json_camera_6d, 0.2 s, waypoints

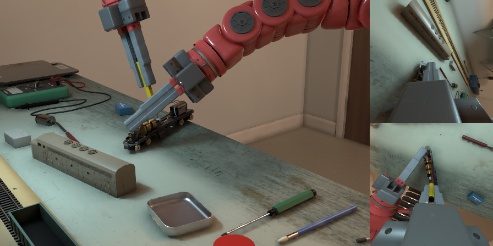R -69 -77 818, 29 94 18, -67 7 74, 10. L -84 0 752, -76 65 -7, -64 -76 -14, 0. Camera 1140, -3 -95 -32
{"right": {"position": [-0.069, -0.077, 0.818], "rotation": [-0.679, 0.337, -0.652, -0.673, 0.069, 0.736], "gripper": 0.010}, "left": {"position": [-0.084, 0.000, 0.752], "rotation": [0.142, 0.061, -0.988, -0.636, -0.760, -0.138], "gripper": 0.000}}

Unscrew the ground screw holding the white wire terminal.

{"right": {"position": [-0.068, -0.076, 0.819], "rotation": [-0.604, 0.331, -0.725, -0.740, 0.105, 0.665], "gripper": 0.001}, "left": {"position": [-0.084, 0.002, 0.753], "rotation": [0.142, 0.061, -0.988, -0.638, -0.757, -0.138], "gripper": 0.000}}
